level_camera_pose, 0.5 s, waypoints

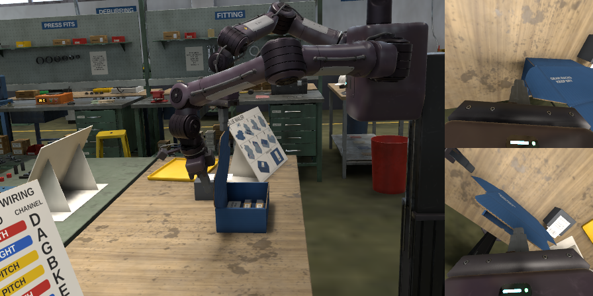R -8 263 1435, -1 100 0, -60 0 80, 0. L -60 399 1224, 24 93 28, 6 -30 95, 0. Base. Camera 575, -1 23 97, 100 5 0
R498566609499600500440500580000 L485600556524593528506470595000 B500500500

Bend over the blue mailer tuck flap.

R507574607500600500439500579000 L484600556524593528506470595000
